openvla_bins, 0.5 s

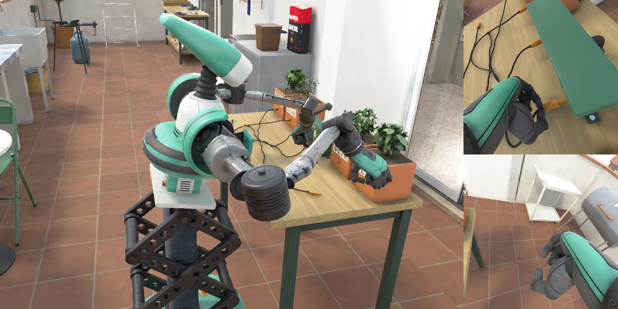R 390 89 1170, 6 80 59, 94 16 -31, 12, tips 17 28 106, 17 66 108, 7 44 74, -10 40 66, -21 39 59. L 332 -24 1792, 24 94 24, 36 14 -92, 0, tips 17 -37 106, 19 -53 108, 7 -45 63, -10 -43 56, -22 -42 51. Base. Camera 758, 1 -91 -42

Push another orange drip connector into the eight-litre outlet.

128 128 128 128 128 128 32 128 128 128 128 128 128 128 128 128 128 128 128 128 128 128 134 127 129 128 128 128 0 128 128 128 128 128 128 128 128 128 128 128 128 128 128 128 128 128 128
